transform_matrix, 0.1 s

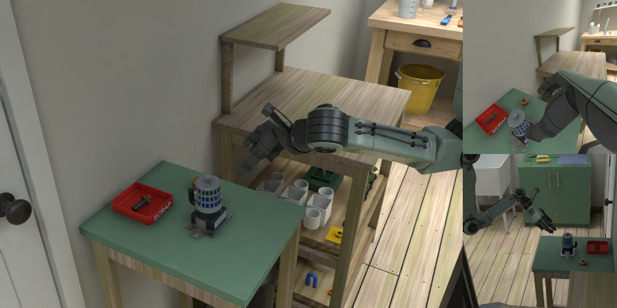R 485 -1 214, 66 0 -75, -1 -100 0, 88, tips 20 3 149, 31 110 150, 8 110 150, -13 48 80. Camera 328 860 772, 19 -82 -53, -97 -23 1
matrix: 0.749 -0.008 0.663 0.485 -0.008 -1.000 -0.003 -0.001 0.663 -0.004 -0.749 0.214; gripper: 0.088; thumb: 0.020 0.003 0.149; index: 0.031 0.110 0.150; middle: 0.008 0.110 0.150; ring: -0.013 0.048 0.080

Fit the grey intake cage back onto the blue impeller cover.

done
